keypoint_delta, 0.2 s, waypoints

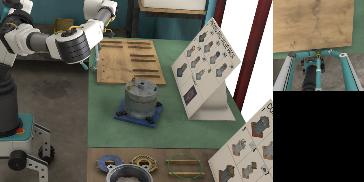R -123 894 1599, -1 100 0, -49 0 -87, 23, tips 0 -18 200, 16 9 199, -15 9 200. Base. Camera 908, 5 53 85, 100 -9 0

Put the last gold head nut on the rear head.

R500500500496500492504500507t500505500i497498500m504497500 B500500500
